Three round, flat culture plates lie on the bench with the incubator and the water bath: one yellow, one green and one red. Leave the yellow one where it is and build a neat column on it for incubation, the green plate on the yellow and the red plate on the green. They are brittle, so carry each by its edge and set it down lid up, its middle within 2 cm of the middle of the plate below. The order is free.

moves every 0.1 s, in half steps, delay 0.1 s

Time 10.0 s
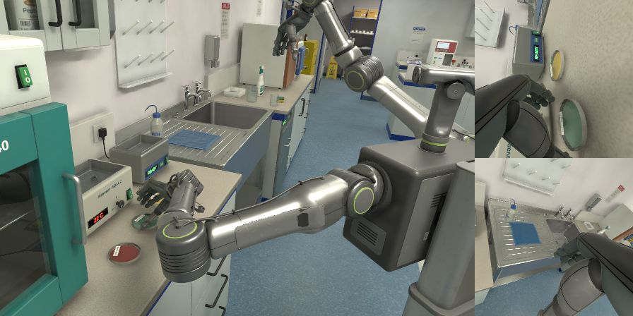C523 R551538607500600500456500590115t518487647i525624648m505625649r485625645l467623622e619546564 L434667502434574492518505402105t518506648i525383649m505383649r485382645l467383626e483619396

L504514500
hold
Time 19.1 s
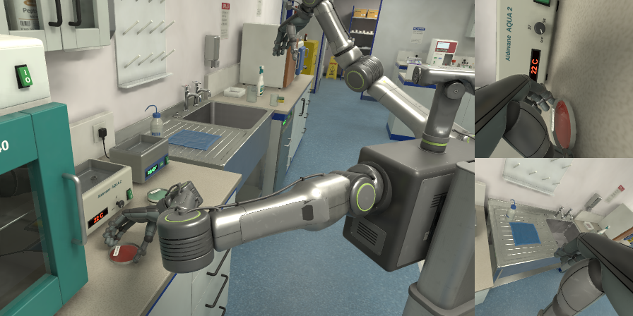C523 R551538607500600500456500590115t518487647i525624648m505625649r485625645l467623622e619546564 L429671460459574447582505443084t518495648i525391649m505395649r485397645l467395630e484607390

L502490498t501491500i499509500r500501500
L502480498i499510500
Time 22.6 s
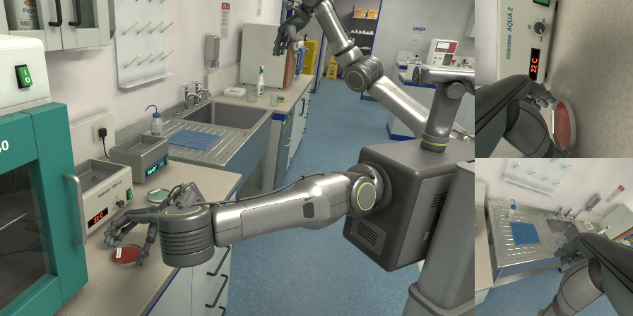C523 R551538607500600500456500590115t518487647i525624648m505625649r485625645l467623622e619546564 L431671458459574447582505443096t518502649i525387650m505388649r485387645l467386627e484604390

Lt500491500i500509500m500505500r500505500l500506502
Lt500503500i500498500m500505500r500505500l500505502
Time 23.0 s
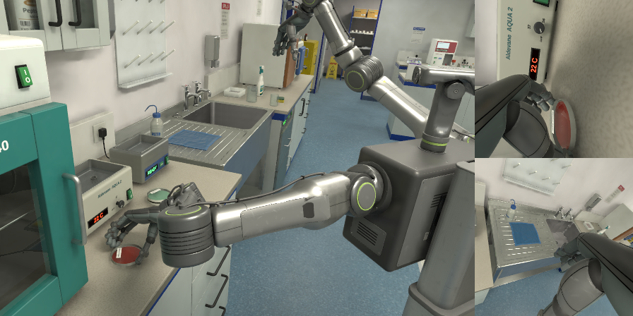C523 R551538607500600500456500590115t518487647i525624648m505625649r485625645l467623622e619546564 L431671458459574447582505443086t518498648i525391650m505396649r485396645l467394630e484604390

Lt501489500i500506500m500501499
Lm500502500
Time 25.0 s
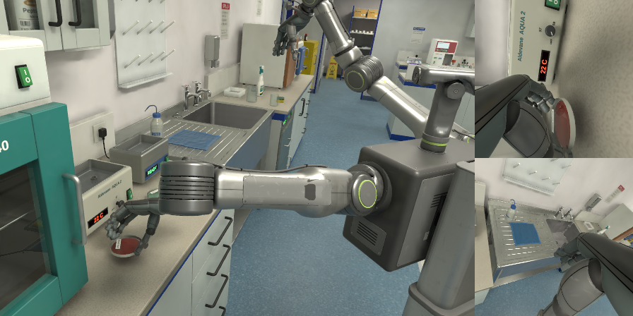C523 R551538607500600500456500590115t518487647i525624648m505625649r485625645l467623622e619546564 L431663459459574447582505443081t518494648i525392649m505399649r485401645l467398630e484582396

hold
hold
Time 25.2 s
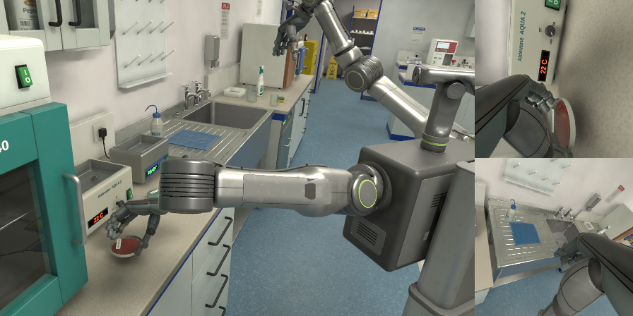C523 R551538607500600500456500590115t518487647i525624648m505625649r485625645l467623622e619546564 L431663459459574447582505443081t518494648i525392649m505399649r485401645l467398630e484581396

L507474513500504500500
L511456533500510500500
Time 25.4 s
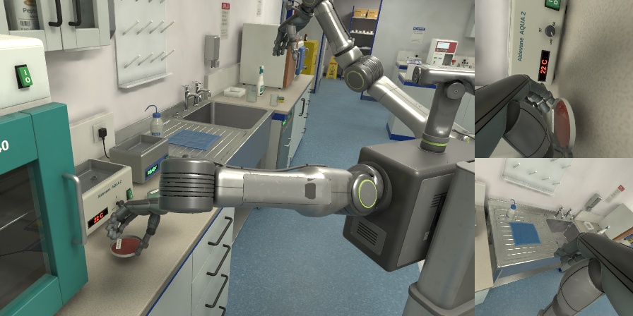C523 R551538607500600500456500590115t518487647i525624648m505625649r485625645l467623622e619546564 L431663459459574447582505443081t518494648i525392649m505399649r485401645l467398630e484581397

L514454547500512500500
L517466551500514500500
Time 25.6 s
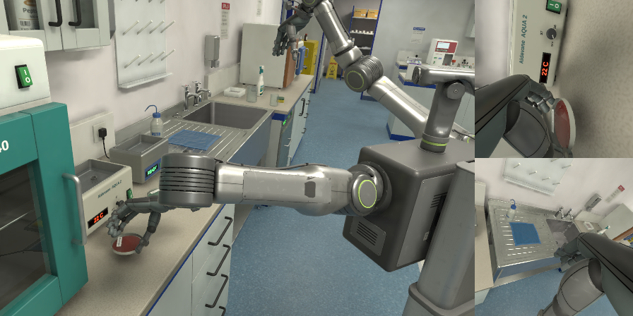C523 R551538607500600500456500590115t518487647i525624648m505625649r485625645l467623622e619546564 L432661461458574448581505441081t518494648i525392649m505399649r485401645l467398630e484577399

L516482549500514500500
R501498494 L514488549500516500500
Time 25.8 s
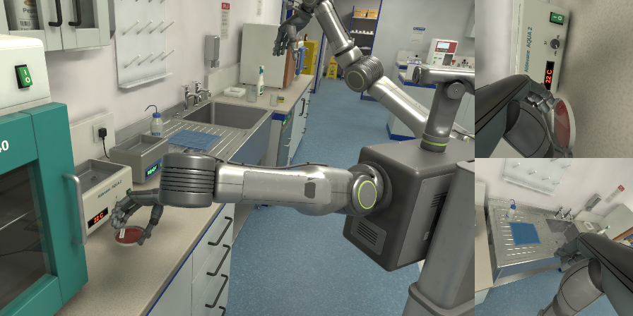C523 R551538607500600500456500590115t518487647i525624648m505625649r485625645l467623622e619546564 L433658465456574450579505439081t518494648i525392649m505399649r485401645l467398630e483581397

L515490551500516500500
L518490567500520502500
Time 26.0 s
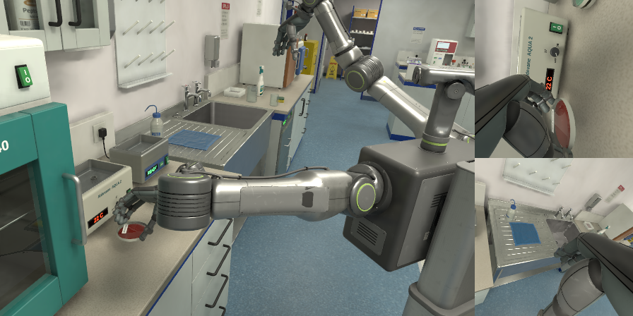C523 R551538607500600500456500590115t518487647i525624648m505625649r485625645l467623622e619546564 L434657469454574451576505435081t518494648i525392649m505399649r485401645l467398630e482591396

L522492588500524502500
L526494608500532500500
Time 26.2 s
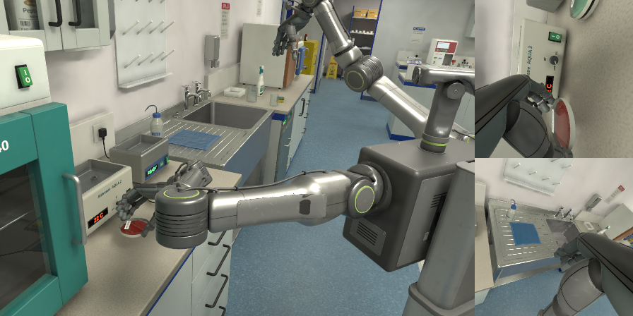C523 R551538606500600500456500590115t518487647i525624648m505625649r485625645l467623622e619546564 L434656474452574454573505432081t518494648i525392649m505399649r485401645l467398630e481600396

L527496624500538500500t502490500i498510500
L526496634500544500500
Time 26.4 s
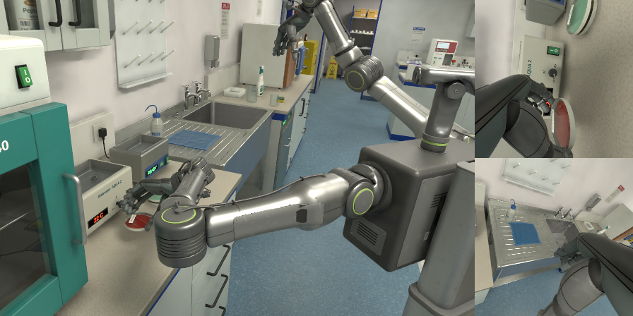C523 R551538607500600500456500590115t518487647i525624648m505625649r485625645l467623622e619546564 L436656482448574458567505426081t518494648i525392649m505399649r485401645l467398630e480614400

L525498638500546502500
L522496637502548502500
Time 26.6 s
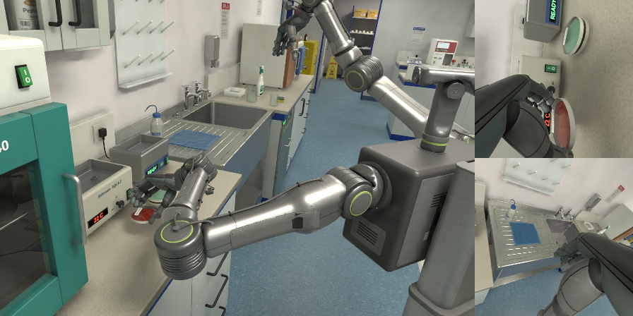C523 R551538607500600500456500590115t518487647i525624648m505625649r485625645l467623622e619546564 L438656493444574464558504419081t519495648i524392649m505400649r485401645l467398630e480627407

L520496631502550502500
L515496623502550502500
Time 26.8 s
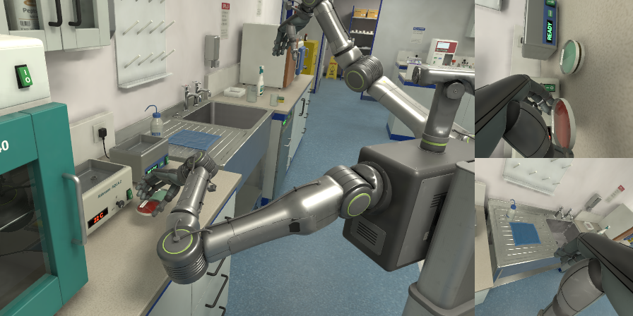C523 R551538607500600500456500590115t518487647i525624648m505625649r485625645l467623622e619546564 L439656505440574471547504412081t519495648i524392649m505400649r485401645l467398630e480637415

L510496612502550500500t500489501i500509501
L505498604502550500500
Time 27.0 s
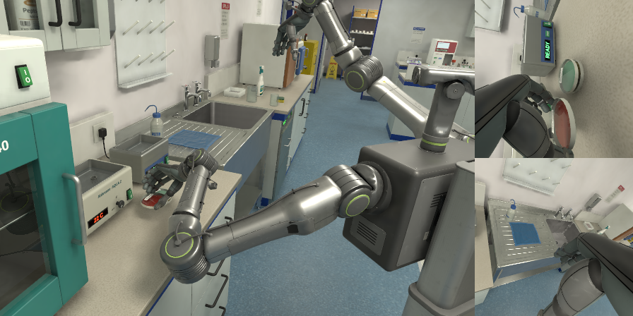C523 R551538607500600500456500590115t518487647i525624648m505625649r485625645l467623622e619546564 L440656516436574480535504406081t519495648i524392649m505400649r485401645l467398630e481643422

L500498594502550500500
L495506583502548502500
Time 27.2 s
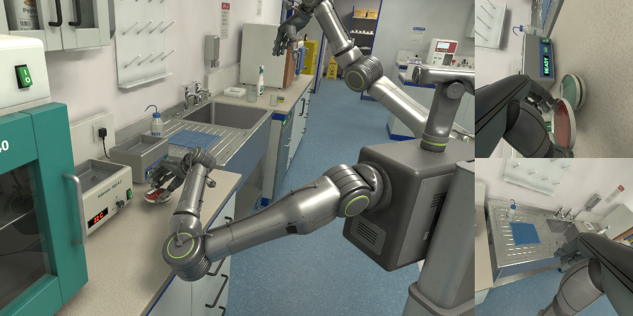C523 R551538607500600500456500590115t518487647i525624648m505625649r485625645l467623622e619546564 L440656525434574489522504402081t519495648i524392649m505399649r485401645l467398630e481646427

L494516567502544502500t499489500
L492526549502534500500
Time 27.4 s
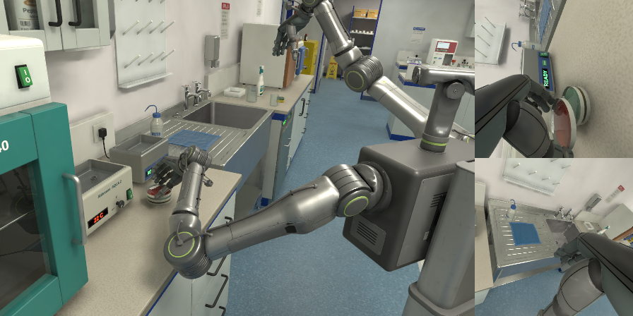C523 R551538607500600500456500590115t518487647i525624648m505625649r485625645l467623622e619546564 L440656533433574498508504400081t519494649i524392649m505399649r485401645l467398630e481647431

L495530529502522500500
L497528512502512500500t500494500i500506500
